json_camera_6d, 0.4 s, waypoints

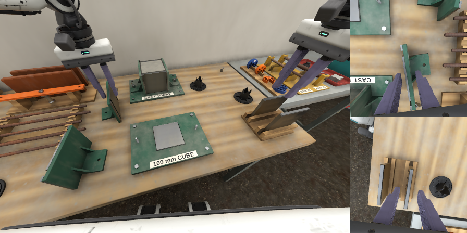R 348 -88 378, 0 64 77, -26 -74 62, 40. L -247 -89 442, 0 64 76, -92 29 -25, 32. Base. Head -3 50. Camera 1177, 0 -64 -77
{"right": {"position": [0.348, -0.088, 0.378], "rotation": [-0.967, 0.195, -0.165, -0.256, -0.742, 0.620], "gripper": 0.040}, "left": {"position": [-0.247, -0.089, 0.442], "rotation": [0.384, 0.706, -0.595, -0.923, 0.292, -0.250], "gripper": 0.032}, "base": [0.000, 0.000, 0.000], "head": [-0.053, 0.871]}

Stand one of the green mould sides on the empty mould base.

{"right": {"position": [0.348, -0.088, 0.378], "rotation": [-0.967, 0.197, -0.163, -0.256, -0.743, 0.619], "gripper": 0.040}, "left": {"position": [-0.247, -0.069, 0.465], "rotation": [0.377, 0.711, -0.593, -0.926, 0.289, -0.242], "gripper": 0.032}, "base": [0.000, 0.000, 0.000], "head": [-0.053, 0.871]}
